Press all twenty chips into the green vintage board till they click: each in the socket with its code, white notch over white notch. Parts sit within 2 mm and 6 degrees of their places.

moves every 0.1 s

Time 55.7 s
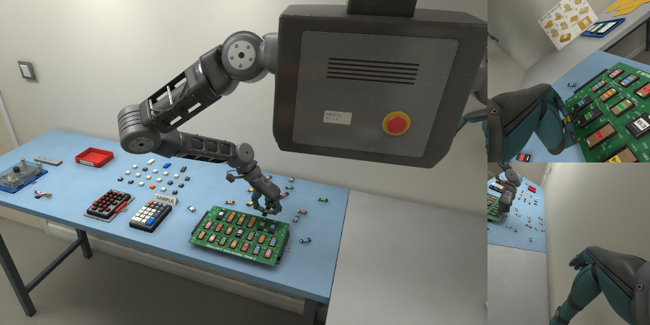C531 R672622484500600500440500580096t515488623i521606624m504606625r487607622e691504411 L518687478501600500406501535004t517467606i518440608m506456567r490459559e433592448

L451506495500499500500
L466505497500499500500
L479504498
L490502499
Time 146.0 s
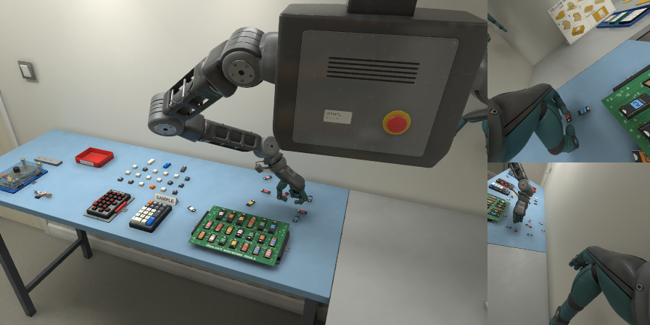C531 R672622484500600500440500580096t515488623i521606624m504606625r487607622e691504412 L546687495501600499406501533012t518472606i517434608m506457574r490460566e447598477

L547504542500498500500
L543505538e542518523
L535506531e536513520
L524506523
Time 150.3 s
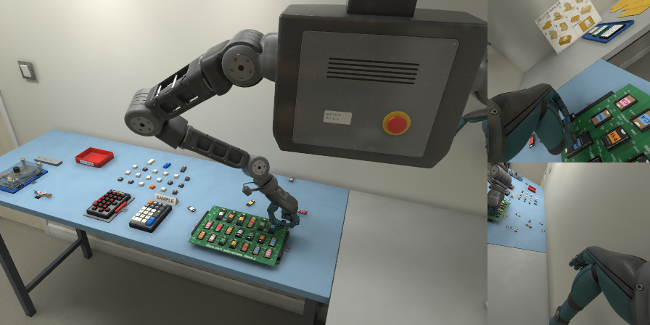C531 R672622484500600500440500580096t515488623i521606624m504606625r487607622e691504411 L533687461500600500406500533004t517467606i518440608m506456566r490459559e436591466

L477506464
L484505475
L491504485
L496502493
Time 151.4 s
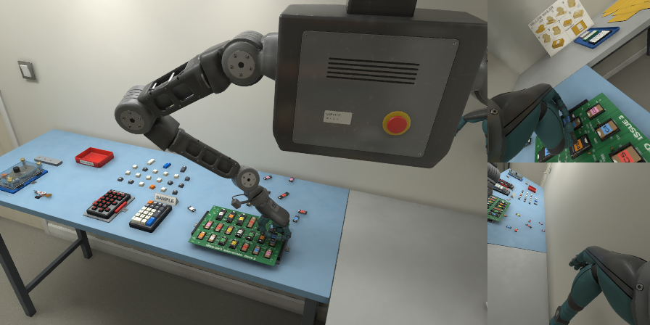C531 R672622484500600500440500580096t515488623i521606624m504606625r487607622e691504412 L526690451500600500406500534004t517467606i518440608m506456566r490459559e433587461

L499508501
L499506499
L500504500
L500503500
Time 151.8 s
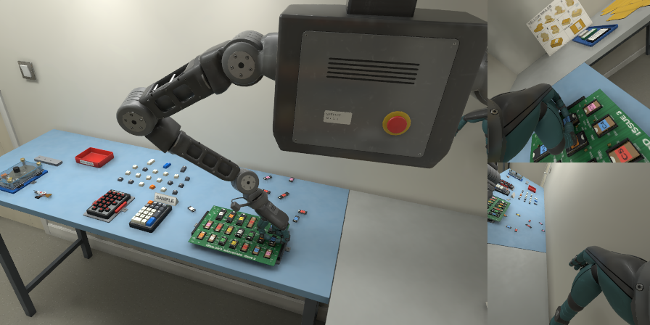C531 R672622484500600500440500580096t515488623i521606624m504606625r487607622e691504412 L526693451500600500406501534004t517467606i518440608m506456566r490459559e433589461

L500502500
hold
hold
Lt500499500i500502499
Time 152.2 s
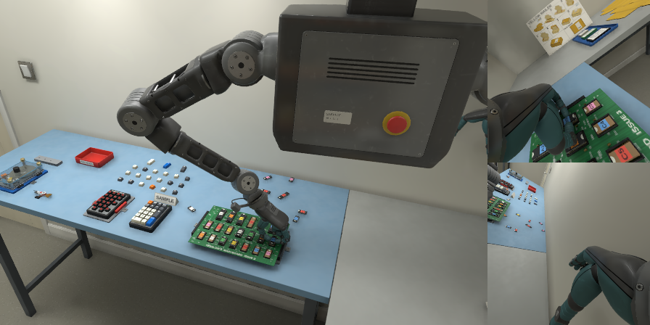C531 R672622484500600500440500580096t515488623i521606624m504606625r487607622e691504412 L526693451500600500406501534004t517467606i518440608m506456566r490459559e434589461

Lt500500499i500501500
Lt500502500i500498500
Lt500504500i500496500
L500500500
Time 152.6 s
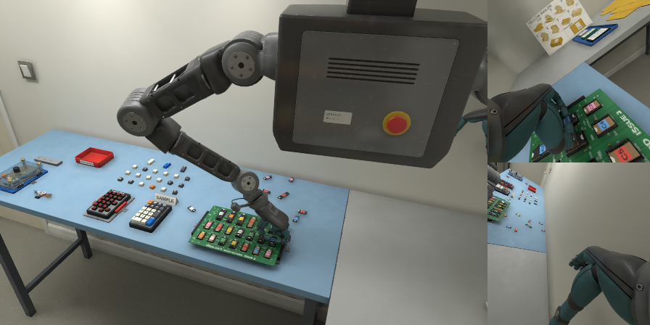C531 R672622484500600500440500580096t515488623i521606624m504606625r487607622e691504412 L526693451500600500406500534007t517469605i518437608m506456566r490459559e434589461

hold
Lt500503501
hold
L499498500
L499493500
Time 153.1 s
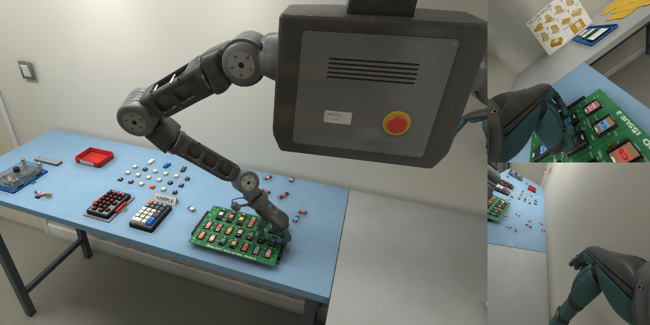C531 R672622484500600500440500580096t515488623i521606624m504606625r487607622e691504412 L526692451500600500406500534011t517472606i518436608m506456566r490459559e433589461

L500491500i499499500m500500501r500500501
L500494500t500499500m500501504r500501504
Lm500500505r500501505
Lm500500505r500501505
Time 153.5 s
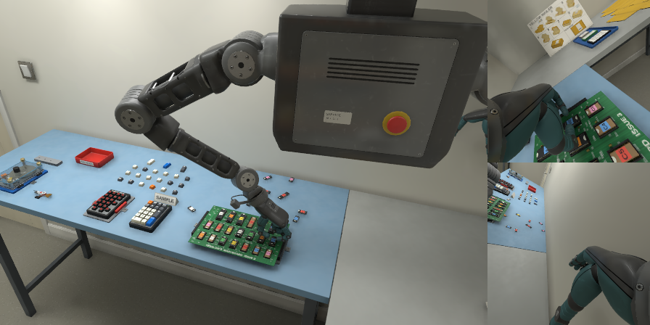C531 R672622484500600500440500580096t515488623i521606624m504606625r487607622e691504412 L526690451500600500406500534010t517471606i517435608m506456571r490460564e433587461

Lm500500504
Lt500495500i501505500m500500503r500500502
hold
Li501505500
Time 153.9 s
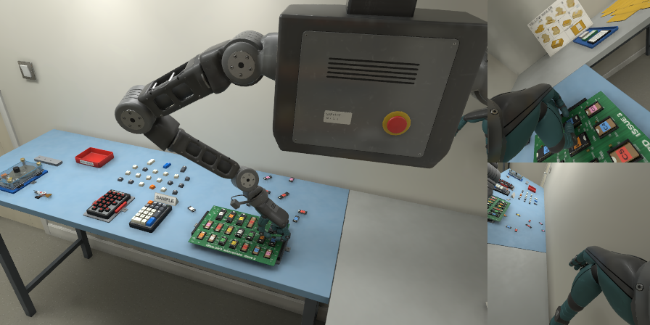C531 R672622484500600500440500580096t515488623i521606624m504606625r487607622e691504412 L526690451500600500406500534004t517467606i518439608m506456574r490460566e433587461

Lt500498500i500505500
Li500505500
Lt500502500i500501500
Lt501499498i501503498m500500499r500500499
Lt500497500i500501500m500500501r500501500
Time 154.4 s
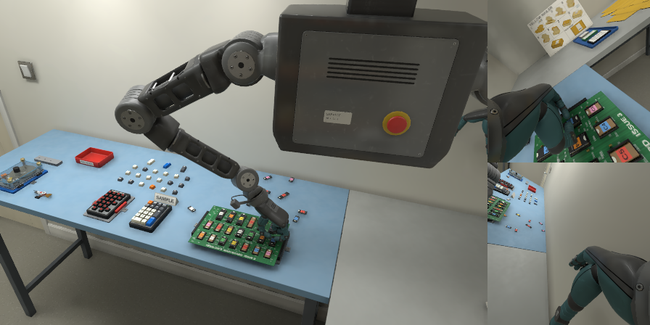C531 R672622484500600500440500580096t515488623i521606624m504606625r487607622e691504412 L526690451500600500406500534002t518467606i519443608m507456574r490460566e433587462

Lt500496500r500501500
Lt500500501i499500500m500500501r500500501
Lt500496498i501505497m500500498r500499498
Lt500498500i500501500m499500500r500499500
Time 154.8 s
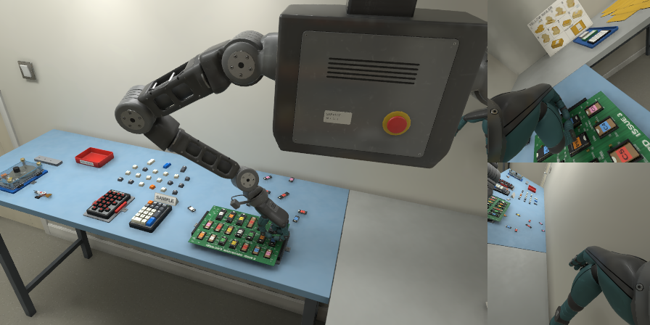C531 R672622484500600500440500580096t515488623i521606624m504606625r487607622e691504412 L526690451500600500406500534000t518463606i519445607m507456574r490460566e433587462

L500501500t500498499i500503499m500500499r500500499
Lt500500501i500497501m500500501r500500501
L500502500i500498501
L500502500
